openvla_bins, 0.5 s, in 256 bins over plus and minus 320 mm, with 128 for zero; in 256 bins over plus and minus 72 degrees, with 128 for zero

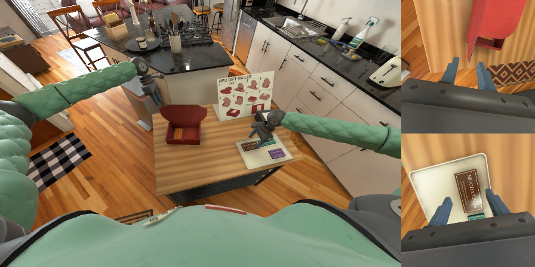R 329 48 830, -25 60 76, -24 -80 56, 70. L -261 -196 823, 24 70 67, -3 69 -72, 38. Base. Head -3 54. Camera 778, 0 -58 -82

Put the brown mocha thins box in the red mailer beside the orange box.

128 137 141 128 128 128 162 128 128 128 128 128 128 88 128 128 128 128 128
